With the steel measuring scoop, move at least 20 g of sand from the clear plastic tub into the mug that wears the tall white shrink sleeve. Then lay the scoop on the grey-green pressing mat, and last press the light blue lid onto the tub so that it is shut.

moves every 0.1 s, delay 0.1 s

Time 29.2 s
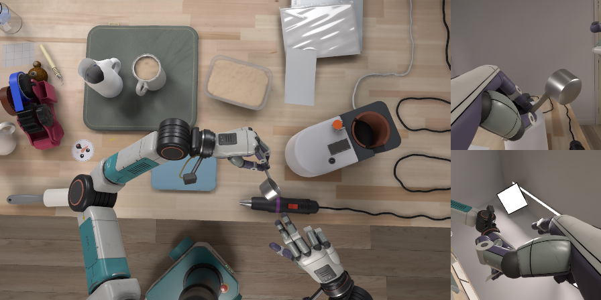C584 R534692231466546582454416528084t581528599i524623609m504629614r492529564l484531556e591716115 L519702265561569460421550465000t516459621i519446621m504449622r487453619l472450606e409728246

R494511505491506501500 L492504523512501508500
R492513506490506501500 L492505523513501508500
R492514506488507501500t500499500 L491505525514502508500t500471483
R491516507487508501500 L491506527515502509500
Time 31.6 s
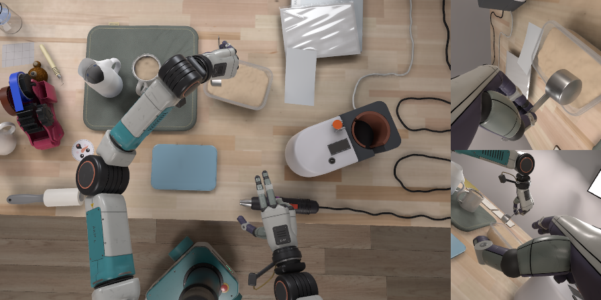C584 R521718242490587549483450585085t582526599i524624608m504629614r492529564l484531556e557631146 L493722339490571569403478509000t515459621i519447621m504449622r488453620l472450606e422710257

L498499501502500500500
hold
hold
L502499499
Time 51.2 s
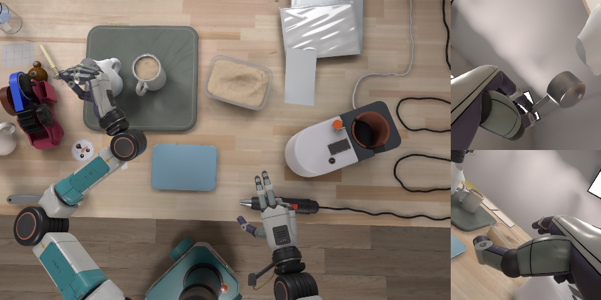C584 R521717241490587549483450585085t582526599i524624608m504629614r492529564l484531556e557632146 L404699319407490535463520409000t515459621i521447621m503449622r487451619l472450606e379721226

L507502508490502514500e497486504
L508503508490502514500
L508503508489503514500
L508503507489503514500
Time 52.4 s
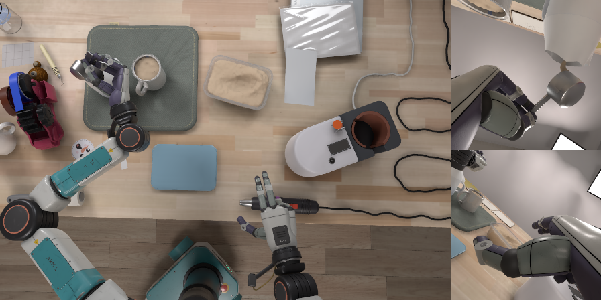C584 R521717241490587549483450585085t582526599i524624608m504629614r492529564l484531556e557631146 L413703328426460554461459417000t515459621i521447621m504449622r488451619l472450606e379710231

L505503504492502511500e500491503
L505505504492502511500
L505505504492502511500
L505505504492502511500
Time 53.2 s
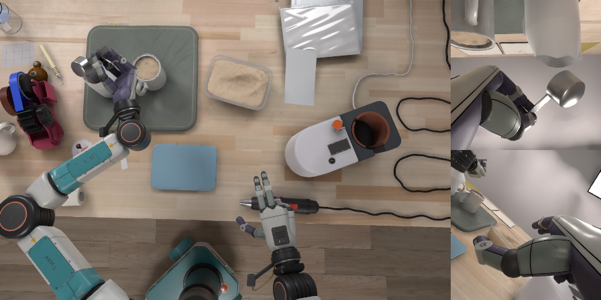C584 R521717241490587549483450585085t582526599i524624608m504629614r492529564l484531556e557631146 L418707333443454568475430433000t515459621i521447621m505449623r488451619l472450606e379704233

Lm500510495
L500500500500500501500
hold
Lm501508496
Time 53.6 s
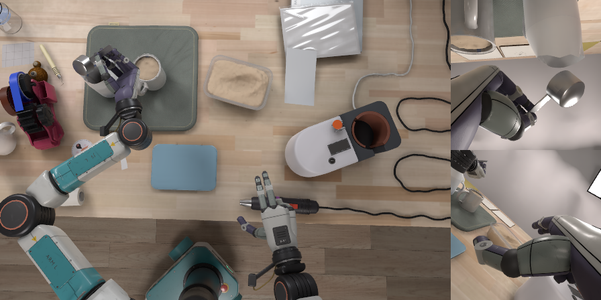C584 R522717241490587549483450585085t582526599i524624608m504629614r492529564l484531556e557631146 L419707333445454569476429433000t515459621i521447621m503449623r488451619l472450606e380704234

R499500500 L499499499
hold
hold
L503496499499500499500
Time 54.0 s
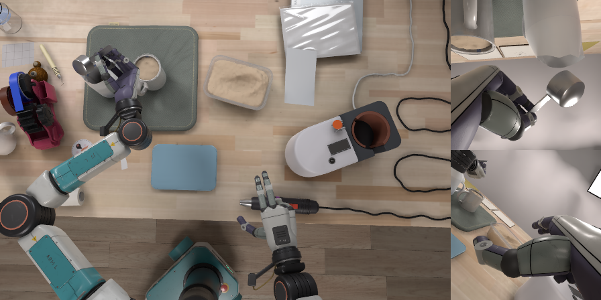C584 R521717241490587549483450585085t582526599i524624608m504629614r492529564l484531556e557632146 L418707333445454569476429433000t515459621i521447621m503449623r488451619l472450606e380704234

L508492499497501497500
L515487499495502494500
L521482499494503491500
L528481500492504489500
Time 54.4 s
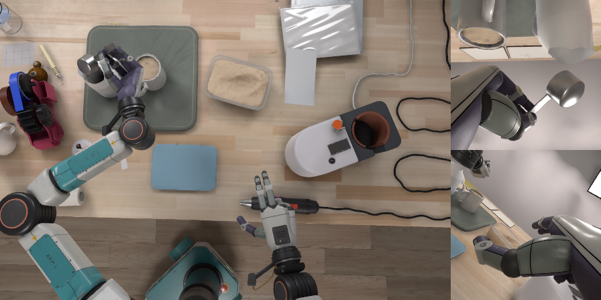C584 R521717241490587549483450585085t582526599i524624608m504629614r492529564l484531556e557632146 L423704333443461573470428438000t515459621i521447621m503449623r488451619l472450606e381703235

L532482500490504487500
L534486500489504486500
L534491500489504486500
L533495501489505486500
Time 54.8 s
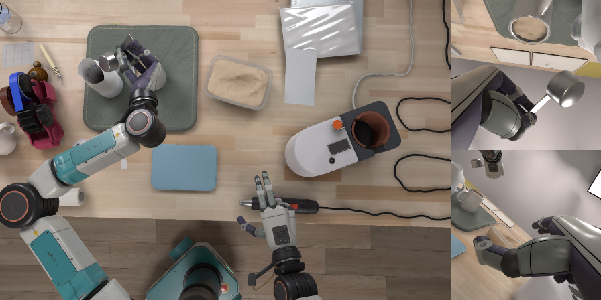C584 R521718241490587549483450585085t582526599i524624608m504629614r492529564l484531556e557631146 L439698334443487581450427453000t515459621i521447621m503449623r488451619l472450606e388691243

L533499501489505486500
L532502501489505486500
L532505501489505486500
L532508502489505486500
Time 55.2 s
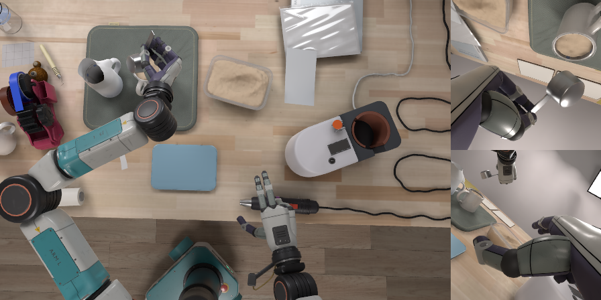C584 R521718241490587549483450585085t582526599i524624608m504629614r492529564l484531556e557631146 L452699334448509585434432467000t515459621i521447621m503449623r488451619l472450606e393684246

L532510503489504486500
L532512502490504485500e514490507
L532513502490505485500e514494507
R500500500 L532516503489505486500
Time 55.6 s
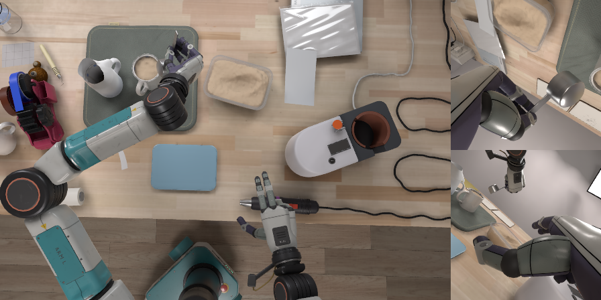C584 R521717241490587549483450585085t582526599i524624608m504629614r492529564l484531556e557631146 L467705335458534584419445481000t515459621i521447621m503449623r488451619l472450606e399677249

R500500500 L531517504489505486500
L531518503489505486500
L531519503490505486500
L529518503491505487500
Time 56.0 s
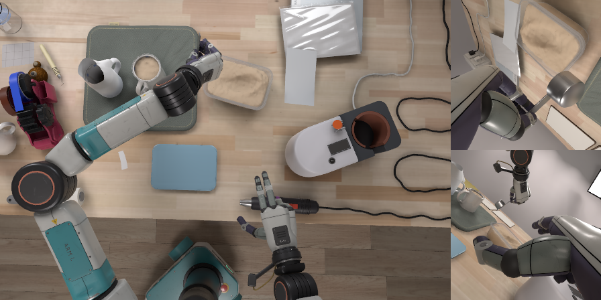C584 R521717241490587549483450585085t582526599i524624608m504629614r492529564l484531556e557632146 L482714337473555579408461495000t515459621i521447621m503449623r488451619l472450606e406674252

L526516502492504489500
L519511501494503492500e512497504
L512507501496502494500e508496502
L506503500m502509495r500502499e504498501
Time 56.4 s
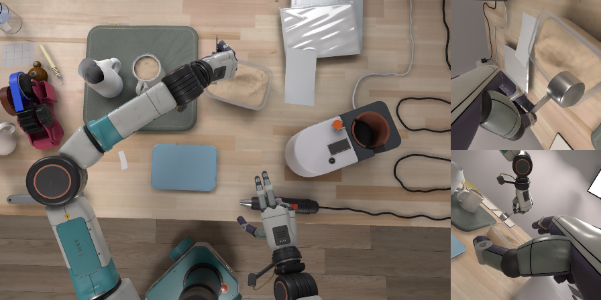C584 R522717241490587549483450585085t582526599i524624608m504629614r492529564l484531556e557631146 L492721338486566574403475504000t515459621i521447621m503449623r488451619l472450606e413673255

L501501500499501499500e500502500
R500499500
Lm500511494
hold
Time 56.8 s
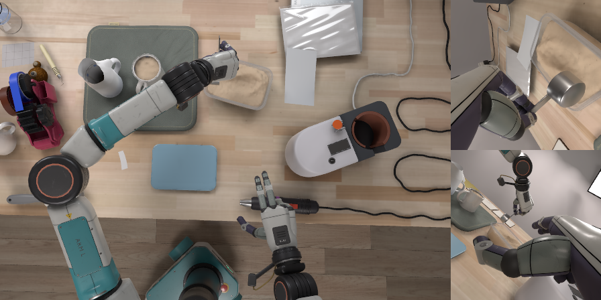C584 R522718241490587549483450585085t582526599i524624608m504629614r492529564l484531556e557632146 L493722338488567573403477505000t515459621i521447621m506449623r487451619l472450606e414673255

Lm498512493
L500500499t502469482i499514494m497514492
hold
Li498513495m499511494
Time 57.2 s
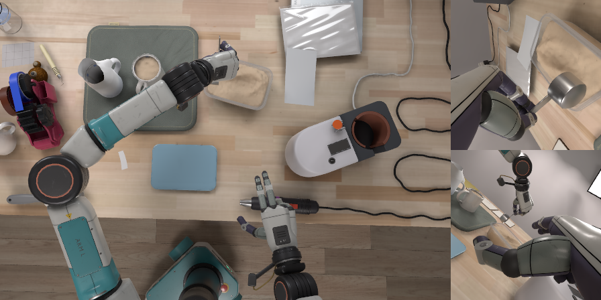C584 R522717241490587549483450585085t582526599i524624608m504629614r492529564l484531556e557631146 L493722338488567573403477505000t516460622i524448620m505449622r487451619l472450606e414673255

Li495508497m500509495
hold
Li497511495m501508495
Li499516493m502506497
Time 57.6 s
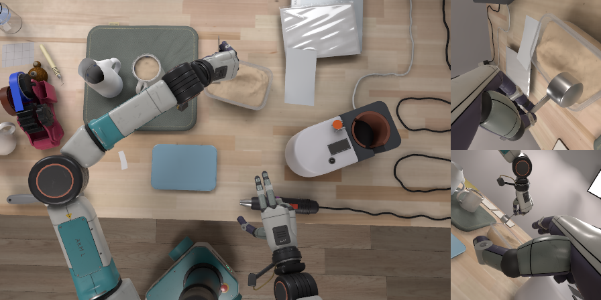C584 R522717241490587549483450585085t582526599i524624608m504629614r492529564l484531556e557631146 L493722338488567573403477505000t515459621i521446621m502450622r487452619l472450606e414673255

L500499499i499519492e499506501
Lt503471483m501510495e498512502
Li501521491m502509495e498513502
Li499518492r501501500e499511502
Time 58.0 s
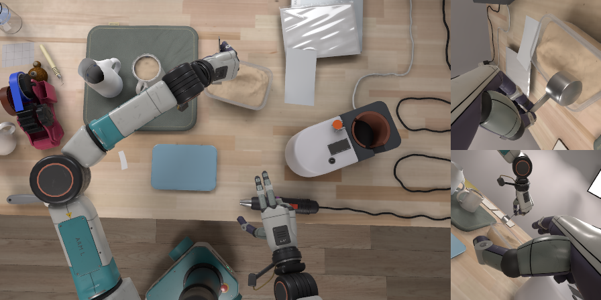C584 R522717241490587549483450585085t582526599i524624608m504629614r492529564l484531556e557632146 L493722338488567573403477505000t515458621i521446621m503449622r487451619l472450606e413676256

Le498511501
Lt502471483m500511494
hold
Li500519492r500502499
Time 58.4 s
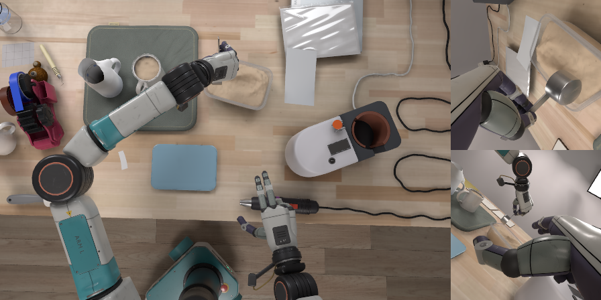C584 R522717241490587549483450585085t582526599i524624608m504629614r492529564l484531556e557631146 L493722338488567573403477505000t515458621i520445621m502449622r488451620l472450606e413680256

Lm502508496
hold
hold
L500500498502499500500
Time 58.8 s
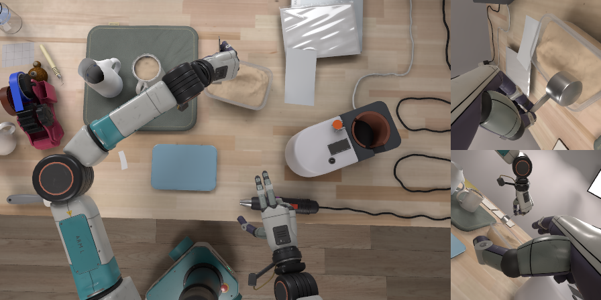C584 R522718241490587549483450585085t582526599i524624608m504629614r492529564l484531556e557631146 L493722338488567573403477505000t515458621i521445621m503449622r487451619l472450606e413680256

L500500497505499500500
L500502495508498501500
R501500500 L503505493510497501500e494498497
L504510493511498501500e497495498
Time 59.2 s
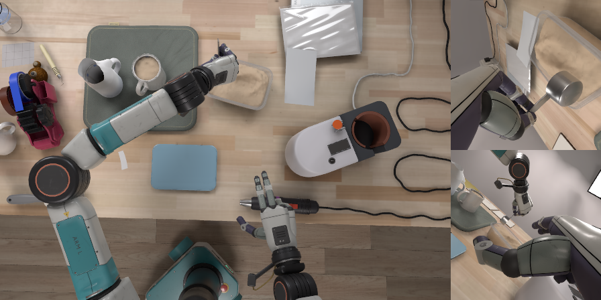C584 R522718241490587549483450585085t582526599i524624608m504629614r492529564l484531556e557632146 L493723337485559580403476499000t515458621i521445621m503449622r487451619l472450606e410680255

L505513494510498501500e501497500
L506518496506499500500e505500502
L507521497503500499500e508499503
L509519499501500497500e509499503
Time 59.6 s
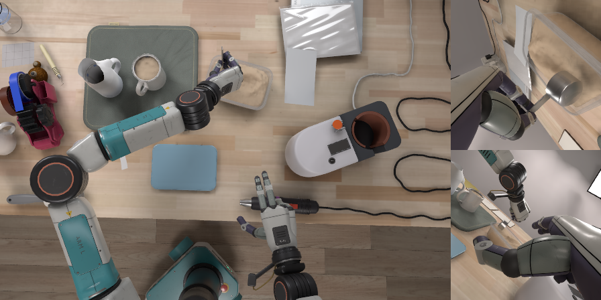C584 R522718241490587549483450585085t582526599i524624608m504629614r492529564l484531556e557631146 L496730335483550585403476495000t515458621i521445621m503449622r487451620l472450606e412679256

L509515499501500495500e508501503
L509513499501500493500e505502502
R500499500 L511511499501500490500i499517493m502510495e504504502
L510509499502499486500e499510501
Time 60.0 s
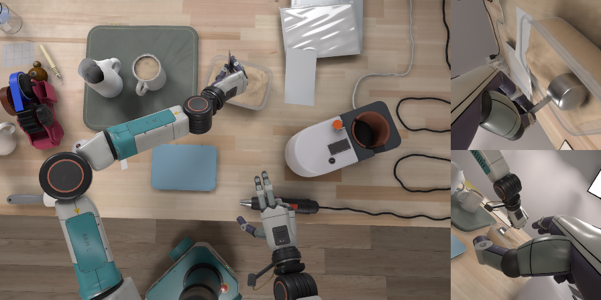C584 R521717241490587549483450585085t582526599i524624608m504629614r492529564l484531556e557631146 L501736335489550586401487495000t514459621i521447620m503447623r487447621l472450606e415679257

L509507499502500483500i499515494m502511494r502508497e495513500
L506505498502500482500t505470483i500513495m501512494r502511496e494510499
L503503498502500481500i499510496r502513495e496505499
L501502497502500481500t508468482i498504498m500513493r503516494
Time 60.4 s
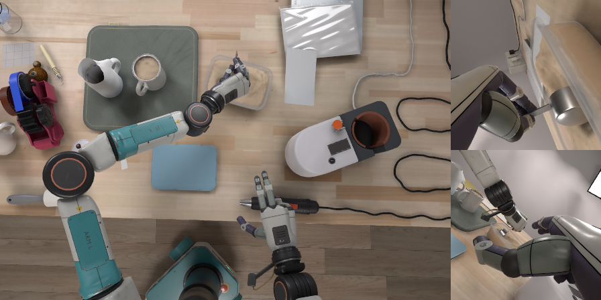C584 R521717241490587549483450585085t582526599i524624608m504629614r492529564l484531556e557631146 L504738335501548587401512494000t510461621i523452619m504447623r485443623l472450606e414683257

L499501497502500480500i497502499m501512493
L497499498502500480500t510468482i499506497r504517493
L498497498503500480500
L497495498503500480500t511468482m499513493
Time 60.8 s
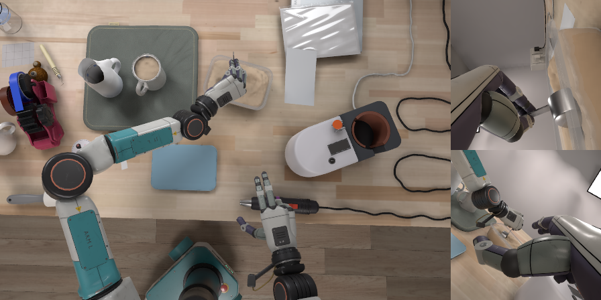C584 R521717241490587549483450585085t582526599i524624608m504629614r492529564l484531556e557632146 L504737334514543589408539495000t510461621i521451619m506448623r486443623l472450606e412685256

L496492498502500481500e500500500
L495487498502500483500e500498500
Re500499500 L497483499502500485500i500511495m499513492r502511495e501495500
L497482500502499489500i499516493m499513492r501503499e500494499
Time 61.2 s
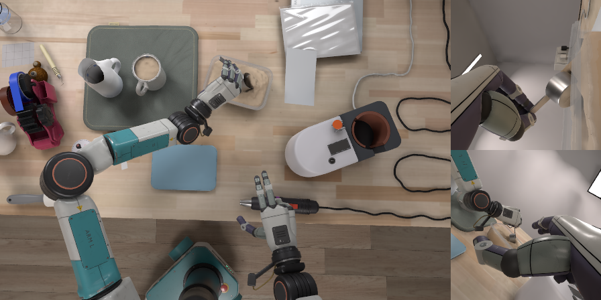C584 R521717241490587549483450585085t582526599i524624608m504629614r492529564l484531556e557631146 L502732333525536590421561497000t515459621i521445621m506449622r488454618l472450606e411684256

L498482499501499493500m500511494r500499500e500492499
L498486499501500495500i496515494m501505498r501500500e499494499
L499490500501500497500i495512495m502503499r500503499e499496499
L499495501e501497500
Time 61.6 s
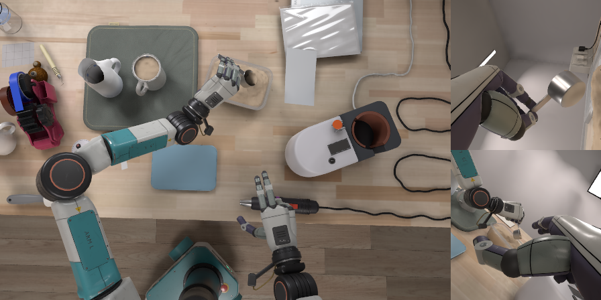C584 R521717241490587549483450585085t582526599i524624608m504629614r492529564l484531556e557632146 L502727333527533591426567498000t517459621i523445621m503449622r488452619l472450606e411682256

Lt504471483i497516493m502507496r501504498
L499499499i497518492m501509495
Li495517493m501509495
Li494514495
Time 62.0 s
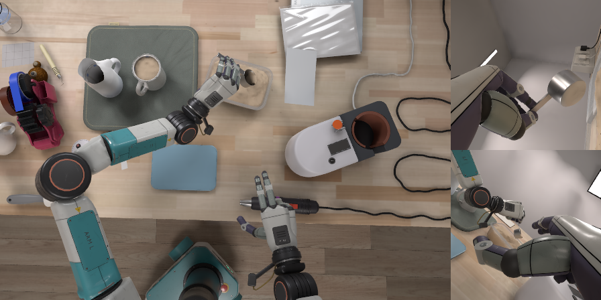C584 R521717241490587549483450585085t582526599i524624608m504629614r492529564l484531556e557631146 L502726333527532591426567498000t517458621i523445621m502450622r488453619l472450606e411681256

Lt503471483i497517493m502506497r500503499
hold
Li499519492m502507496r500502499
Lt502473484i502521491m502508496
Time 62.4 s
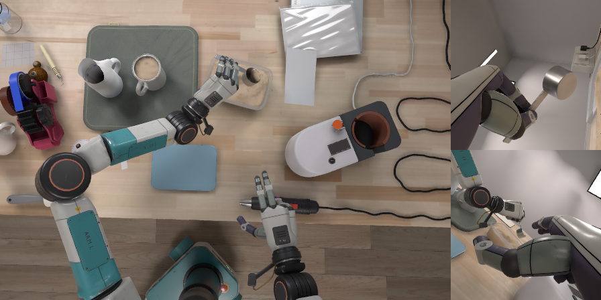C584 R521717241490587549483450585085t582526599i524624608m504629614r492529564l484531556e557632146 L502726333527532591426567498000t518457621i517445621m503449622r488454618l472450606e411681256

hold
Lt500473484i500520491m501509495
Li498518492m500511494
hold
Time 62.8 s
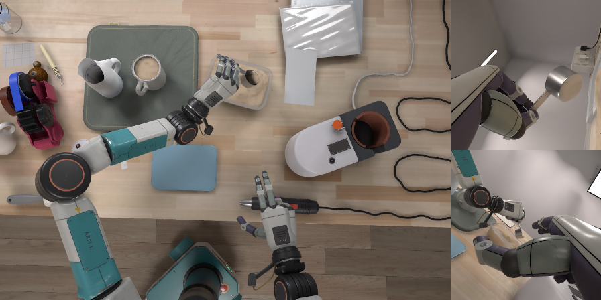C584 R521717241490587549483450585085t582526599i524624608m504629614r492529564l484531556e557632146 L502726333527532591426567498000t519458621i521445621m506449622r487453619l472450606e411681256

hold
hold
hold
Lt498472484i498517493m499512494
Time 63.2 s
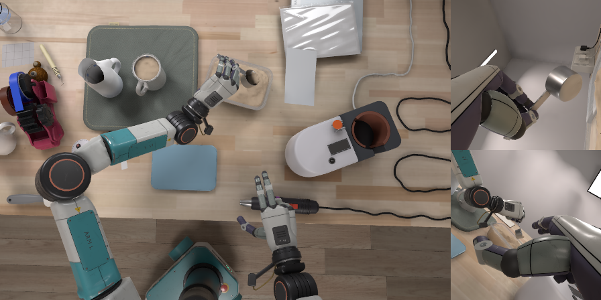C584 R521717241490587549483450585085t582526599i524624608m504629614r492529564l484531556e557632146 L502726333527532591426567498000t519458621i522445621m506449622r488453619l472450606e411681256

hold
Lt498472484i499519492m499511494
L498498499500499498500t498474484i503523490m501507496r501502499
L495497498500498497500e500499500
